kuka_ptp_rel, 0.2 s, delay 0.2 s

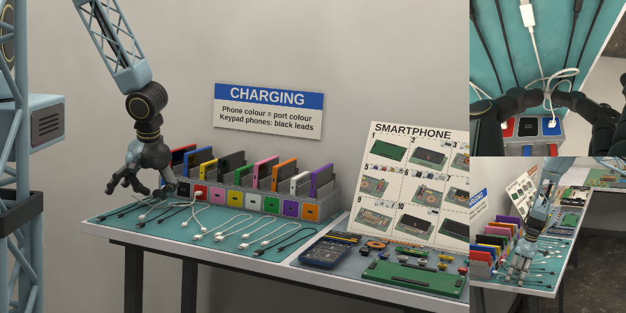R joints -10 58 -30 112 -76 -28 1, 722 -147 37, 33 2 -94, 24 97 10, 9, tips 0 -18 158, 30 111 167, 0 14 161, -30 97 177. Torso joints 645. Camera -938 -542 495, 97 10 -20, 12 -99 5

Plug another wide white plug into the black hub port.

PTP_REL {A1 0.78, A2 -0.22, A3 -0.38, A4 1.05, A5 0.98, A6 -0.75, A7 -1.39}
GRIP(0.0)
